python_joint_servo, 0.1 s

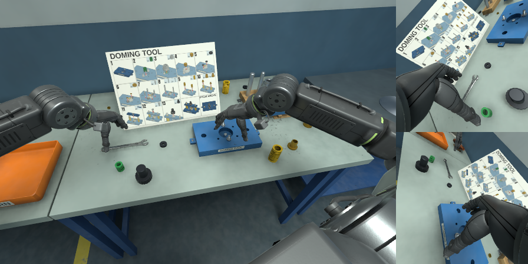R joints 2 76 0 123 76 -62 4, 442 -320 132, 0 0 -100, 87 48 0, 81, tips 13 -10 103, 18 89 104, 3 90 105, -11 90 102, -24 88 86. L joints 91 27 -95 89 77 -52 27, 577 5 143, -5 0 -100, -75 66 4, 81, tips 13 10 103, 18 -89 104, 3 -90 105, -11 -90 102, -24 -88 86. Torso joints 717. Base. Head -27 46. Camera 126 -38 558, 62 -32 -72, -46 -89 0
right.servo_j([0.026, 1.321, -0.005, 2.147, 1.331, -1.078, 0.066])
right.gripper.move(0.081)
right.move_thumb(0.013, -0.010, 0.103)
right.move_index(0.018, 0.089, 0.104)
right.move_middle(0.003, 0.090, 0.105)
right.move_ring(-0.011, 0.090, 0.102)
right.move_little(-0.024, 0.088, 0.086)
left.servo_j([1.587, 0.467, -1.664, 1.556, 1.351, -0.914, 0.470])
left.gripper.move(0.081)
left.move_thumb(0.013, 0.010, 0.103)
left.move_index(0.018, -0.089, 0.104)
left.move_middle(0.003, -0.090, 0.105)
left.move_ring(-0.011, -0.090, 0.102)
left.move_little(-0.024, -0.088, 0.086)
torso.move(0.717)
base.move(0.000, 0.000, 0.000)
head.move(-0.478, 0.801)

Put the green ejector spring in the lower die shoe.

right.servo_j([0.025, 1.324, -0.004, 2.146, 1.333, -1.075, 0.065])
left.servo_j([1.461, 0.549, -1.613, 1.590, 1.297, -0.849, 0.307])
